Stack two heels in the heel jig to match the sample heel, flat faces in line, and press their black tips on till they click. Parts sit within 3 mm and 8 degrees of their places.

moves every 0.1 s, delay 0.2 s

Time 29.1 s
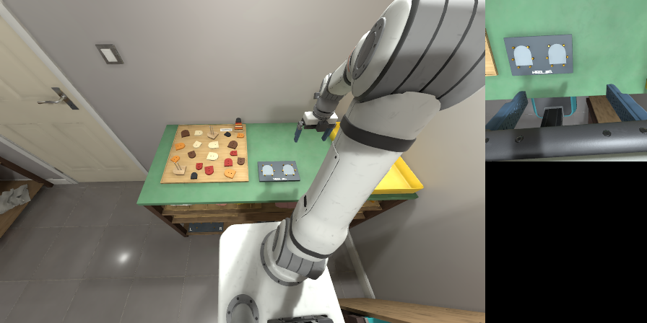C553 R572625372500600500600500505110e545517298 E496553

hold
E495501
E480502
E459504
E433506
E408509
E385512
E365514
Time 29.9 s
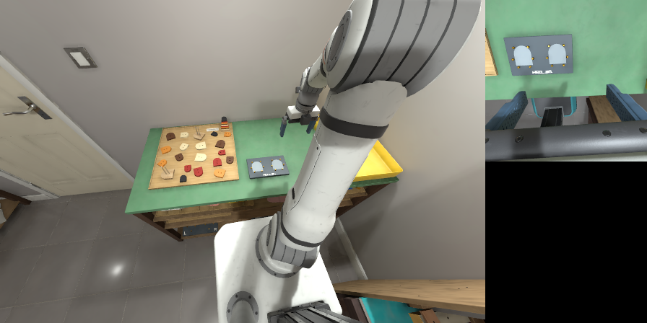C554 R551625381500600500598500519110e535517304 E488554

E347515
E334517
E324518
E319518
E318518
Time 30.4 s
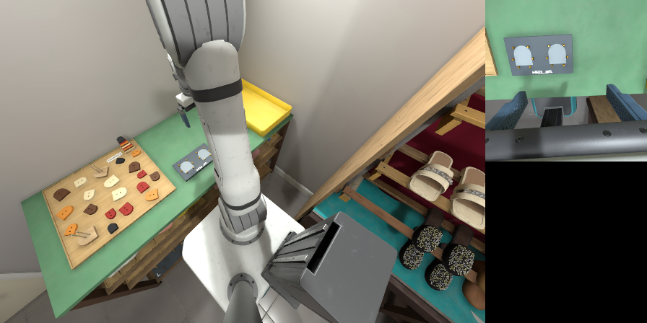C558 R440624380500600500561500579110e479516311 E447558

E322518
E331517
E343516
E359514
E379512
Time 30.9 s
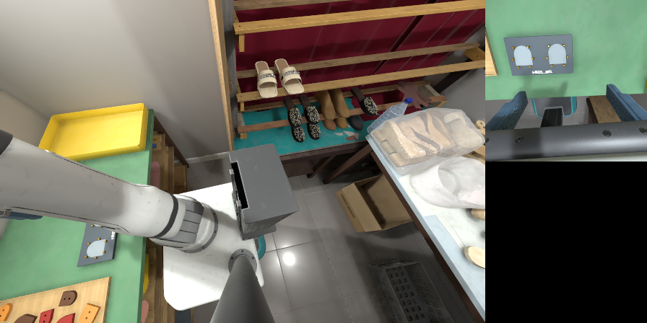C564 R346622270500600500469500595110e424515263 E391564

E401510
E426507
E453505
hold
hold
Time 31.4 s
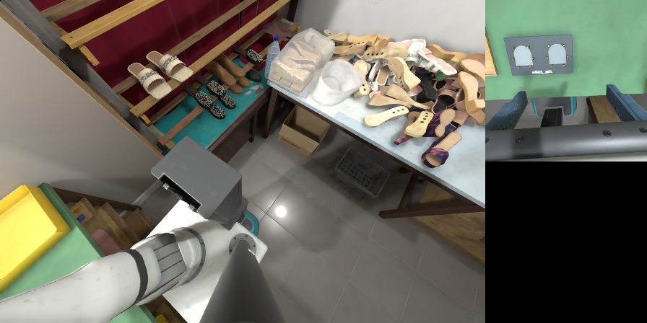C567 R355621173500600500418500558110e422514214 E355568

hold
hold
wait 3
E506499
E522496
E546491
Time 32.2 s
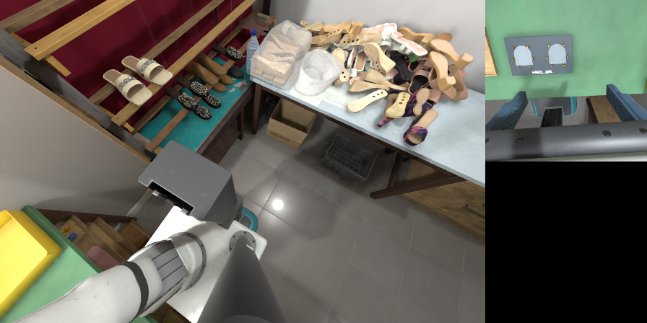C568 R361621162500600500414500551110e425514208 E350568

E573486
E599481
E623477
E644474
E659471
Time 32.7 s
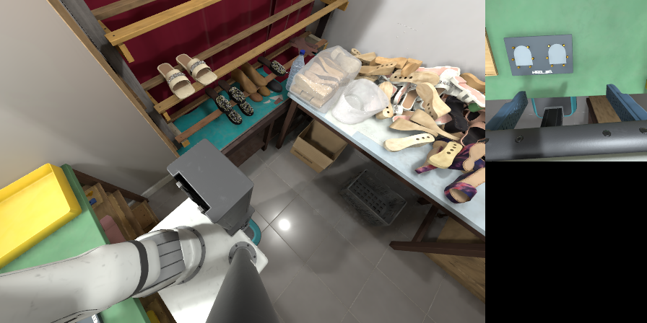C564 R344622209500600500435500576110e419514233 E369564

E670469
E675468
E675468
E669469
E658471
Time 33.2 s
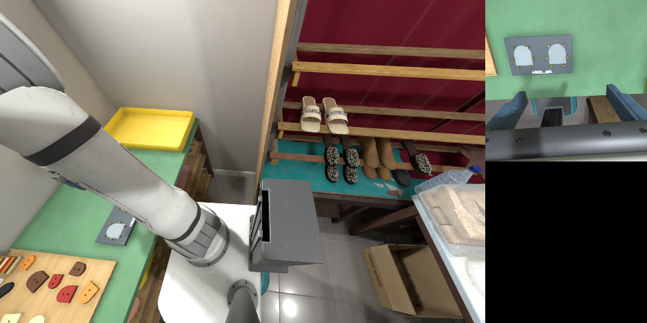C555 R379625335500600500517500599110e445517292 E419555

E642474
E621477
E596482
E569487
E540493
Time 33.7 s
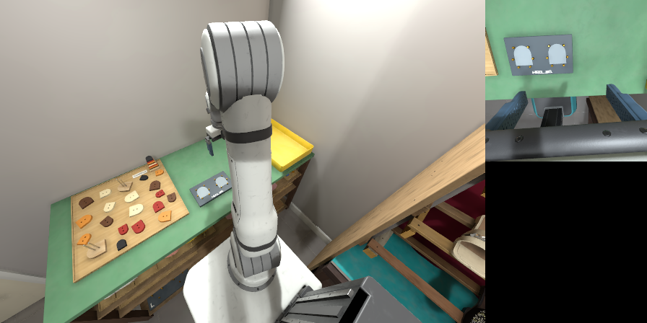C547 R487627388500600500582500557110e503519311 E464547

hold
hold
hold
hold
hold
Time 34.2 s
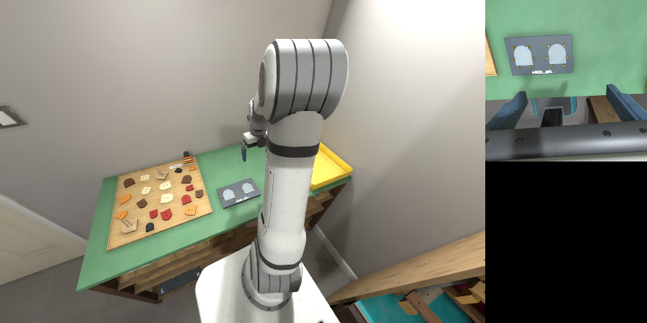C545 R516628387500600500591500541110e518520308 E475545

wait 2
B495500497
B487500493
B477500486
B468501478
B461501471
B455501467
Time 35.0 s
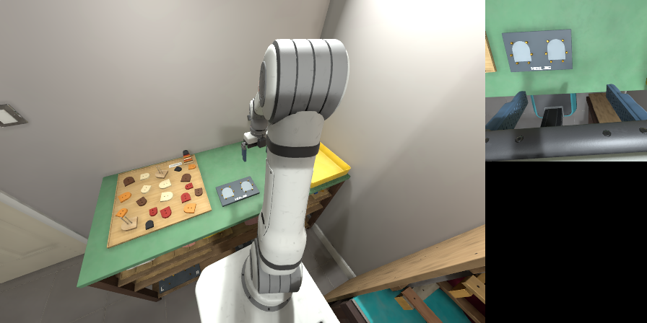C545 R516628387500600499591500541110e518520308 E475545

R501500500 B449501462
B445501457
B445501455
B446501452
B447502452
